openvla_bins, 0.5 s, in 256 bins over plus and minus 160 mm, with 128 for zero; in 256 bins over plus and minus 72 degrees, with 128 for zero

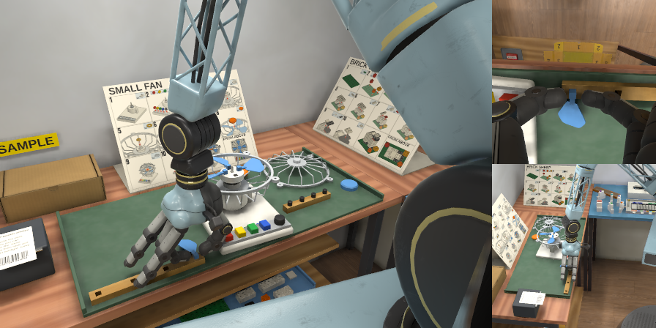R -106 190 793, -3 89 46, -86 21 -46, 19, tips 0 -22 158, 30 122 159, 0 20 160, -30 125 157. Camera 566, 1 -89 -46

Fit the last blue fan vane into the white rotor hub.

128 131 129 128 129 128 22 128 132 128 128 127 129 128 125 128 128 128 128
